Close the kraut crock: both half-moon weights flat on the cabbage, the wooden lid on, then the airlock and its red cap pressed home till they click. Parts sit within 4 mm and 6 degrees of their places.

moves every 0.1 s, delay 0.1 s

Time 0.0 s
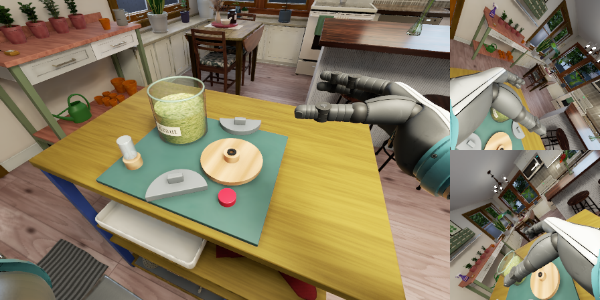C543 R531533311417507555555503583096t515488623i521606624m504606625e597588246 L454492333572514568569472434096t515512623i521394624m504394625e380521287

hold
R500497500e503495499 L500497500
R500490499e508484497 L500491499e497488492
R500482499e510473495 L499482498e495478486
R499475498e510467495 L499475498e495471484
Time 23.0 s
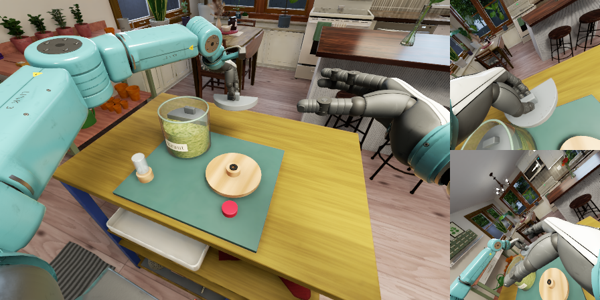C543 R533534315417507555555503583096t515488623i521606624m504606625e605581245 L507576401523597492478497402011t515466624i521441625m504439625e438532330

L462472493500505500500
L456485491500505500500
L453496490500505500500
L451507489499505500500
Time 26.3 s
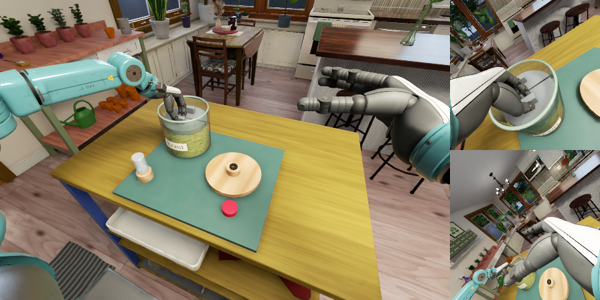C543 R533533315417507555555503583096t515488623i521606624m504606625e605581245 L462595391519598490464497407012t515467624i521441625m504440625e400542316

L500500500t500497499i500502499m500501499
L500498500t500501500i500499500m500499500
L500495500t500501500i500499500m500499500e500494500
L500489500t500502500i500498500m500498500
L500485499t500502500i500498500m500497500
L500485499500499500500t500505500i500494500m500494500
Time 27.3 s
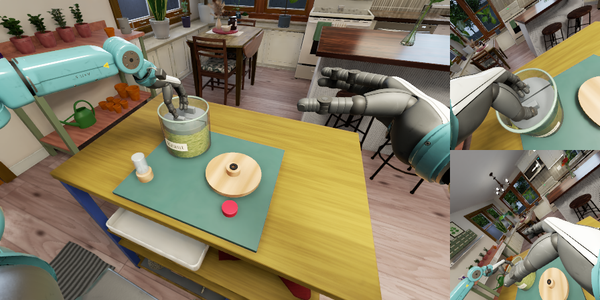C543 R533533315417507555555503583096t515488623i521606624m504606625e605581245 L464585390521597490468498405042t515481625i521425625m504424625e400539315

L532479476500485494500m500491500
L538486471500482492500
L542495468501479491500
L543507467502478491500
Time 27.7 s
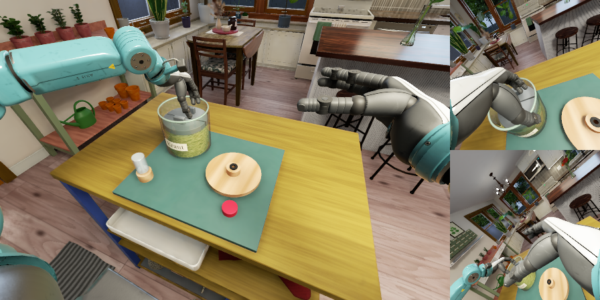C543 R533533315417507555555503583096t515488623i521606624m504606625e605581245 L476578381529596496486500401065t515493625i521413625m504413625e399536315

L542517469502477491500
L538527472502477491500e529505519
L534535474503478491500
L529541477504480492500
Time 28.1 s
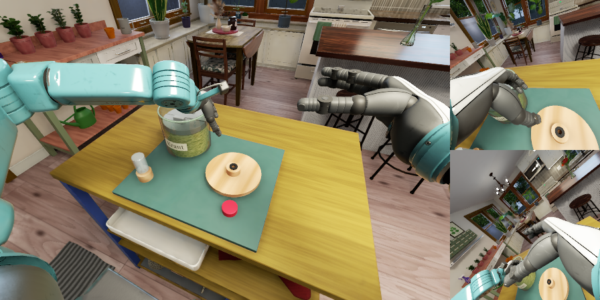C543 R533533315417507555555503583096t515488623i521606624m504606625e605581245 L495586367541591512522503403066t515493625i521413625m504413625e408537321

L525544480504482493500
L519541485503486494500
L514535489502489496500
L509524494501493498500
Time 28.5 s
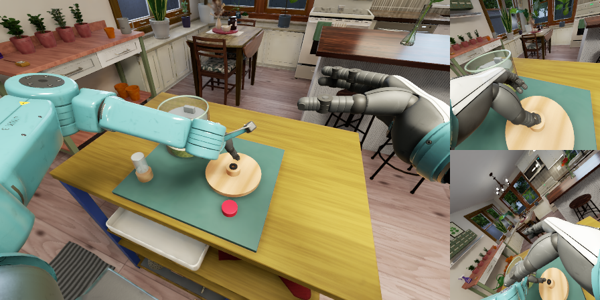C543 R533533315417507555555503583096t515488623i521606624m504606625e605581245 L505603360544586527544505410066t515493625i521413625m504413625e423547328

L505515496501496499500
L501507499
hold
hold
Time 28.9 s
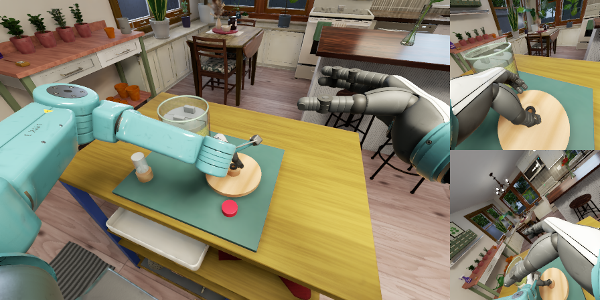C543 R533533315417507555555503583096t515488623i521606624m504606625e605581245 L507608359544585530549505413066t515493625i521413625m504413625e428552329

L500500500
hold
L500502500i500501500m500501500
L500507500t500495500i500504500
L500513500t500498500i500503500m500502500
L500518500t500498500m500501500
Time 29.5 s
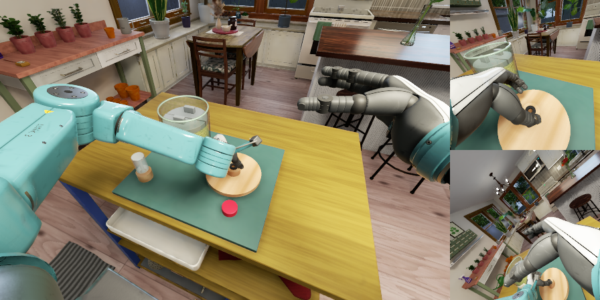C543 R533533315417507555555503583096t515488623i521606624m504606625e605581245 L507610359544585530549505413064t515492625i521414625m504413625e429552329

L500521500t500493500i500505500m500503500
L500521500t500500499i500501500m500501500
L500517500t500495500i500504500m500503500
L500512500t500502500i500499500m500502500
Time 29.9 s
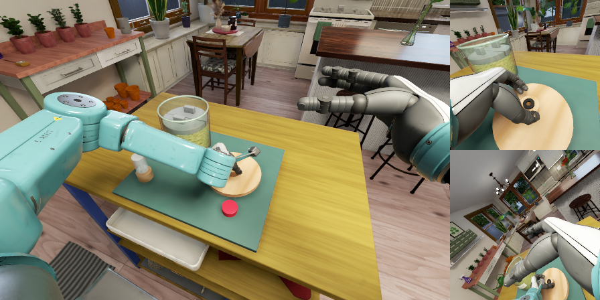C543 R533533315417507555555503583096t515488623i521606624m504606625e605581245 L507618359544585530549505413056t515487624i521418625m504416625e430556328

L500506500m500501500
hold
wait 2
Lt500495500i500505500m500505500
hold
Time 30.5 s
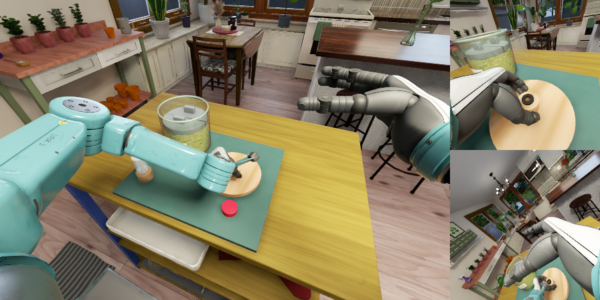C543 R533533315417507555555503583096t515488623i521606624m504606625e605581245 L507621359544585530549505413057t515489624i521418625m504417625e430558328

Lt500495500i500505500m500505500
Lt500496500i500505500m500505500
Lt500496500i500505500m500505500
Lt500501500i500505500m500505500
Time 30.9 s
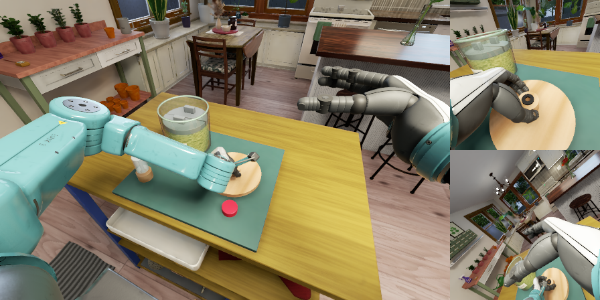C543 R533533315417507555555503583096t515488623i521606624m504606625e605581245 L507621359544585530549505413046t515484624i521424625m504423625e430558328

Li500505500m500505500
Li500499500m500505500
Li500499500m500505500
Lm500505500
Lt500493499i500505499m500501499
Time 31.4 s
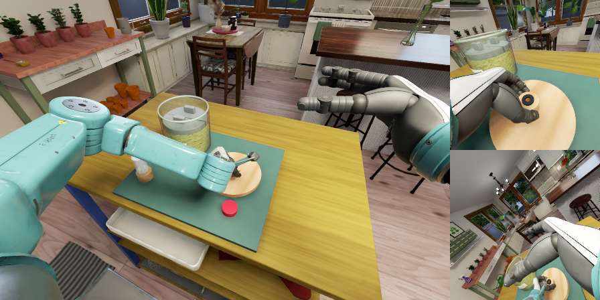C543 R533533315417507555555503583096t515488623i521606624m504606625e605581245 L506621359544585530549506413042t515485624i521426625m504429626e430558328

Lt501487498i499509498m500503498
Lt501483497i499511498m500505498
Lt500490499i500507499m500504499
L500498499i500507499
L500495500
L500486501
L499476502t501489499m500504499
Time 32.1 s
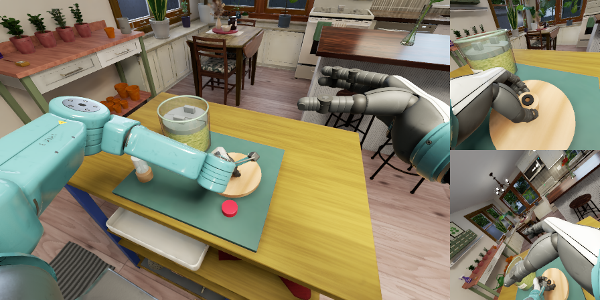C543 R533533315417507555555503583096t515488623i521606624m504606625e605581245 L507620358544585530549505413039t515483624i521429625m504429625e430558328

L498465502500499499500t502487498i499507499m500505499
L496456503t502485497i499509498e492474501
L495448505500498500500e491472500
L493446507m500506498e489472499
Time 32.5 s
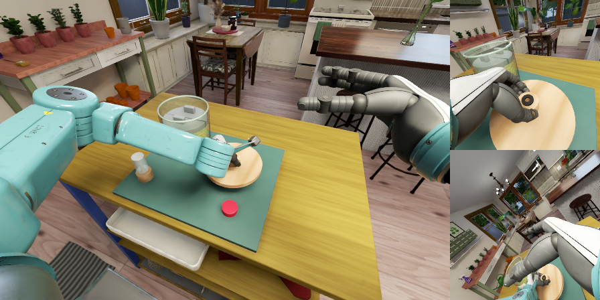C543 R533533315417507555555503583096t515488623i521606624m504606625e605581245 L506607359544584530550505413039t515482624i521429625m504429625e427551329

L491446509500498500500
L488447511500497500500
L485447514500497500500
L482450517500497500500
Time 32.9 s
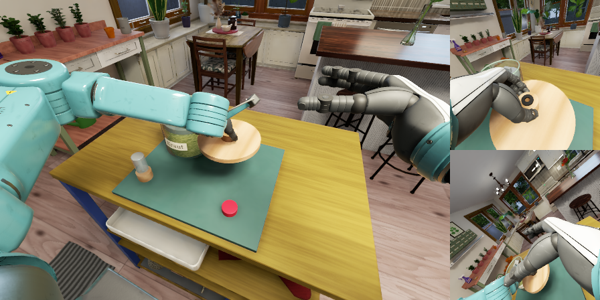C543 R533533315417507555555503583096t515488623i521606624m504606625e605580245 L502585363543585532553505415038t515482624i521429625m504430625e422540327

L478456521500497500500
L475464524
L471474528501498500500
L467485531501497500500
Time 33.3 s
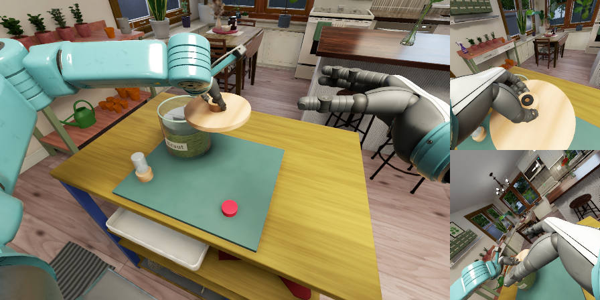C543 R533533315417507555555503583096t515488623i521606624m504606625e605581245 L495568370542585533556505417038t515482624i521429625m504430625e415533324

L464498534500497500500
L463508536500498500500e481505490
L463515535500498500500e484506491
L465519532501498500500
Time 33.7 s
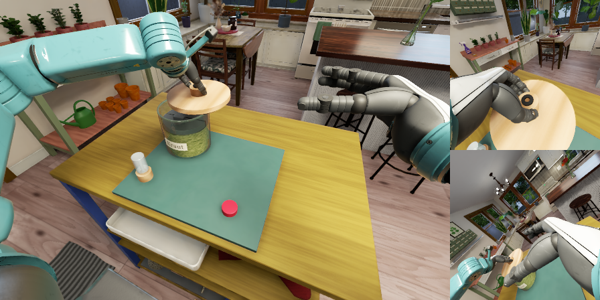C543 R533533315417507555555503583096t515488623i521606624m504606625e605581245 L479565386541585534559504419038t515482624i521429625m504430625e407534320

L471520527501498500500
L478518521
L485514514
L492511507
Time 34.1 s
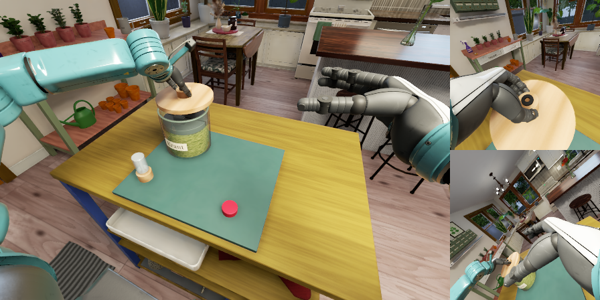C543 R533533315417507555555503583096t515488623i521606624m504606625e605581245 L467573398540585535560505420038t515482624i521429625m504430625e403538318

L497506502500499500500
hold
hold
L500499500
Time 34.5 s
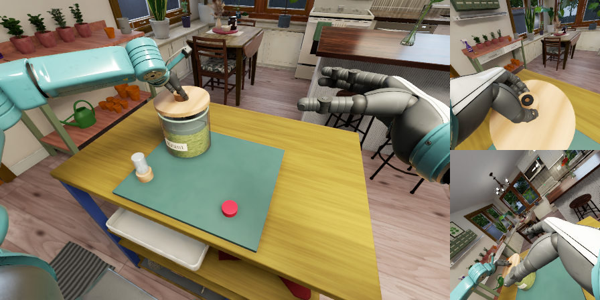C543 R533533315417507555555503583096t515488623i521606624m504606625e605581245 L464576400540585536561505421038t515482624i521429625m504430625e403539318

hold
hold
L501501500500500501500
L501502500500500502500
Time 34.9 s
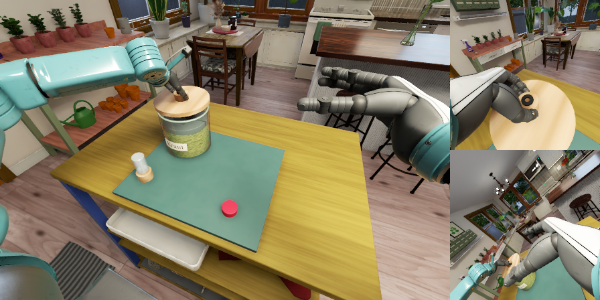C543 R533533315417507555555503583096t515488623i521606624m504606625e605581245 L464576400540585536561505421038t515482624i521429625m504430625e403539318

L500505500499500502500
L500507500499500502500
L500509500
L500508500
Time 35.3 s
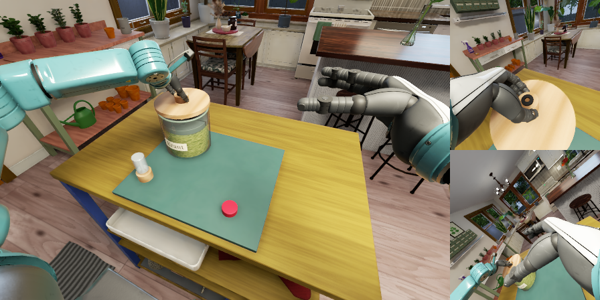C543 R533533315417507555555503583096t515488623i521606624m504606625e605581245 L464579400537586535561506421038t515482624i521429625m504430625e404540318

L500506499
L500503499
L500501500t500485498m501505499
L500501500
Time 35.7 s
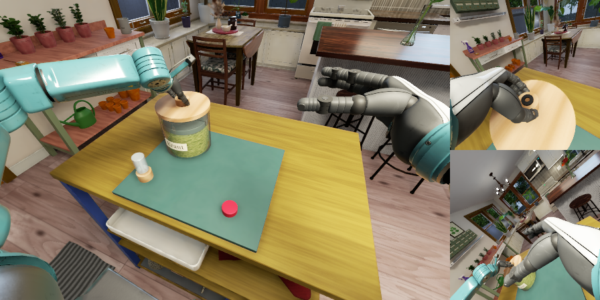C543 R533533315417507555555503583096t515488623i521606624m504606625e605581245 L465581400537586535561506421038t515482624i521429625m504430625e404540318

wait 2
Lt500493499i500505499m500503499
L500500500t500500499i500501500m499500500
Lt500501500i500499500m500499500
L500499500t500501500i500498500m500498500
L500495499t500502500i500498500m500497500
L498490497500499501500t500502500i500497500m500497500
L494487491501497502500t500507500i500491500m500490500
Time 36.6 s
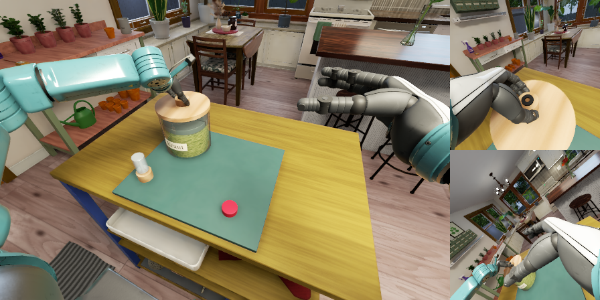C543 R533533315417507555555503583096t515488623i521606624m504606625e605581245 L464581400537586535561506421043t515485624i521427625m504428625e404540318

L489486483501495503500i500490500m500489500
L482488473502492504500t500504500
L476492466503489506500
L473501460503487507500
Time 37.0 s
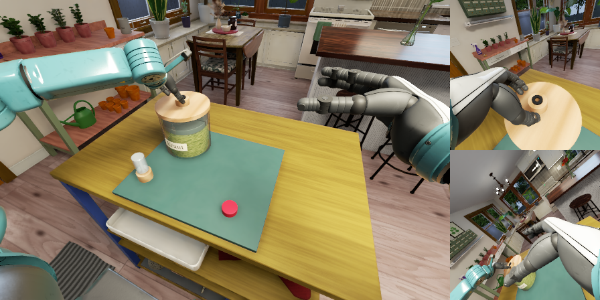C543 R533533315417507555555503583096t515488623i521606624m504606625e605581245 L461576395532587538565509424059t515491624i521417625m504417625e400539316

L472510457502485508500
L472520458502484509500e490504492
L473526460501485509500e495504495
L475530462501485509500
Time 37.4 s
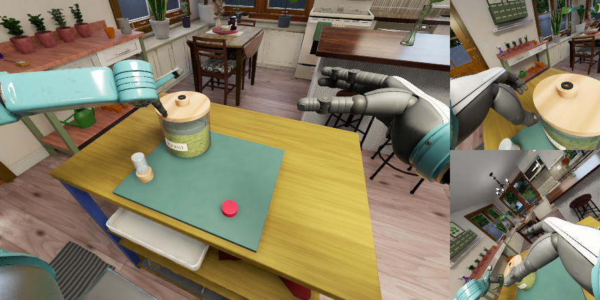C543 R533533315417507555555503583096t515488623i521606624m504606625e605581245 L447578376512587547578521441061t515491624i521416625m504415625e394540311

L477532464501486508500
L481528472500488507500
L486523480500491505500e505499505
L491518486500494504500e507491507
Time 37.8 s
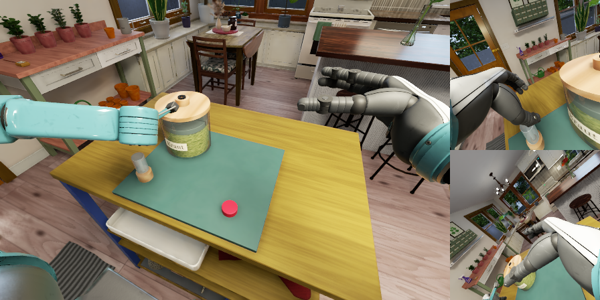C543 R533533315417507555555503583096t515488623i521606624m504606625e605581245 L438589363495587550584530456061t515491624i521416625m504415625e393544310

L494512491500496502500e506493505
L496508495499497501500e503496503
hold
hold
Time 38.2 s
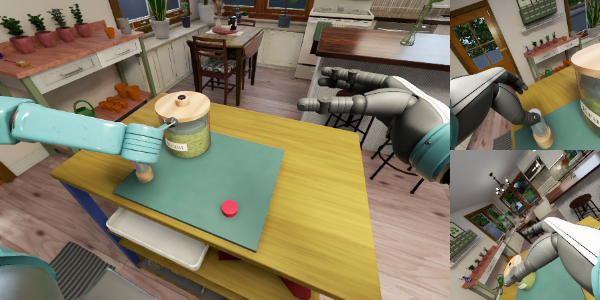C543 R533533315417507555555503583096t515488623i521606624m504606625e605581245 L434596358487586549586534463061t515491624i521416625m504415625e395541312

hold
hold
L500506500t500495500i500504500m500505500
L500512500t500494500i500503500m500502500
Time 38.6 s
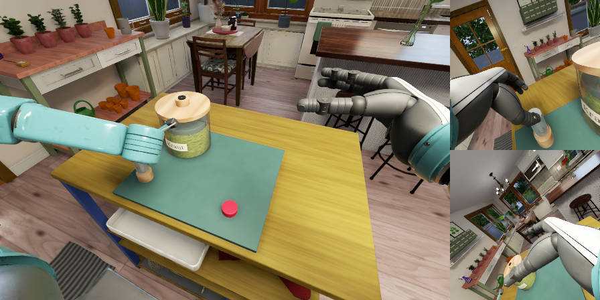C543 R533533315417507555555503583096t515488623i521606624m504606625e605581245 L434596358487586549587534463061t515491624i521416625m504415625e396541312

L500520499t500497500i500502500m500502500
L501526500t500497500i500502500m500501500
L501528500t500492500i500506500m500504500
L500525500t500498500i500502500m500501500
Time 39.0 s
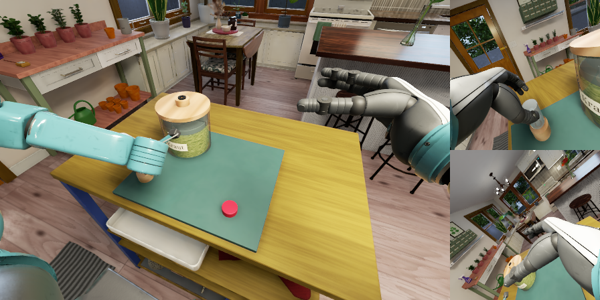C543 R533533315417507555555503583096t515488623i521606624m504606625e605581245 L434604358487586549587534463053t515487624i521419625m504418625e398544314

L500518500t500502500i500499500m500501500
L500512499
hold
L500502500
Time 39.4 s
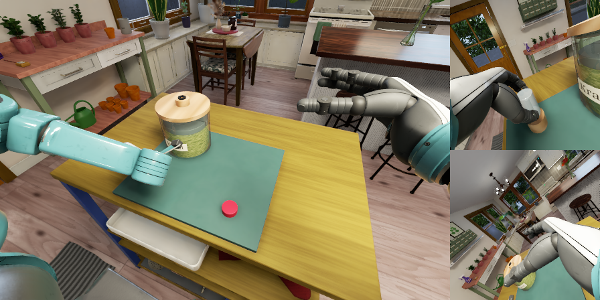C543 R533533315417507555555503583096t515488623i521606624m504606625e605581245 L434612358487586549587534463051t515486624i521420625m504420625e400547316

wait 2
Lt500497500i500503500m500503500
Lt500495500i500505500m500505500
Li500505500m500505500
Lt500496500i500505500m500505500
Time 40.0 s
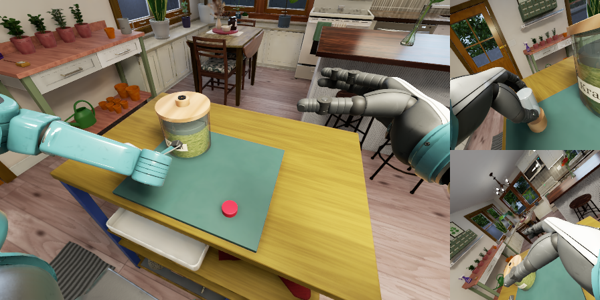C543 R533533315417507555555503583096t515488623i521606624m504606625e605581245 L434613358487586549587534463044t515483624i521424625m504424625e400547316

Lt500496500i500505500m500505500
Li500505500m500505500
Lt500501500i500502500m500505500
Li500499500m500505500
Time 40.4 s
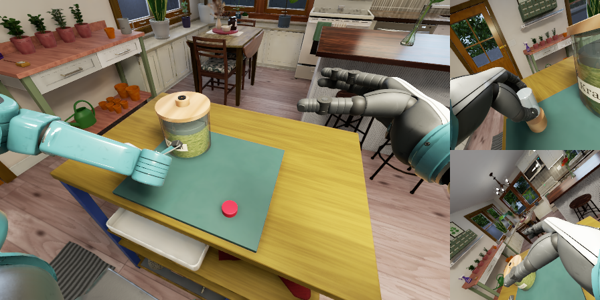C543 R533533315417507555555503583096t515488623i521606624m504606625e605581245 L434613358487586549587534463037t515481624i521428626m504430626e400547316

Lt500494499i500504499m500501499
Lt501482497i499510498m500503498
Lt501479496i499512497m500504498
Lt501481496m500505498
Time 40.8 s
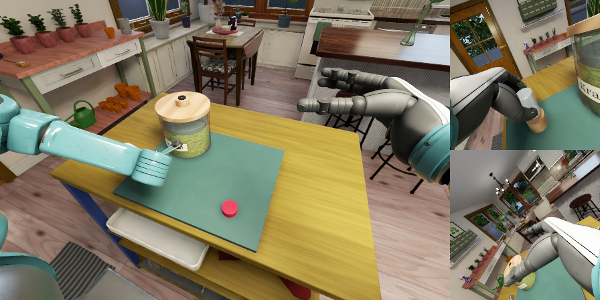C543 R533533315417507555555503583096t515488623i521606624m504606625e605581245 L434613358487586549587534463034t515479624i521430625m504431625e400547316

Li500512497m501506498
L499497500
L499494500
L500488501
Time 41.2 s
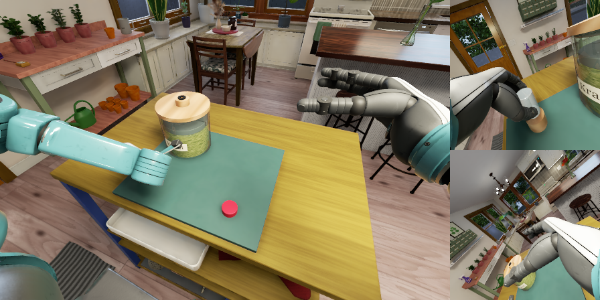C543 R533533315417507555555503583096t515488623i521606624m504606625e605581245 L434612358487587548587534463033t515479624i521430625m504431625e400547316

L500482502500501501500t501478495i499513497m500507499
L502474504500502501500t501476493i499515496m500508498
L505468507500503500500t502473492i499516495
L509462513500506500500
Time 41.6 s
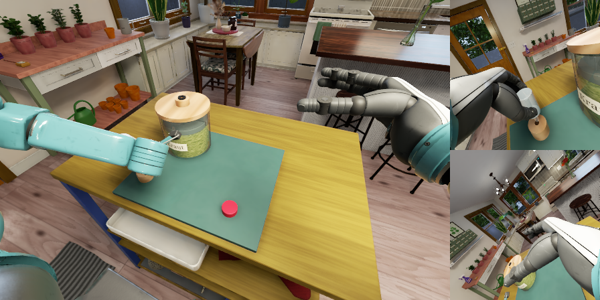C543 R533533315417507555555503583096t515488623i521606624m504606625e605581245 L434605358487587548586534462033t515479624i521431625m504432625e398544314

L512457517501508500500
Re501500500 L515454520501509500500i499516496e498482497
L516453523500510500500
L517452524500511500500
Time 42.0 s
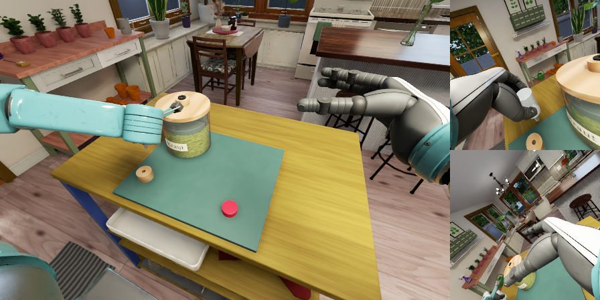C543 R533533315417507555555503583096t515488623i521606624m504606625e605581245 L439588365492586550582534454032t515478624i521431625m504432625e396539312

L517452524500511500500
L518454525501511500500
L519457527501511500500
L522465530500511500500
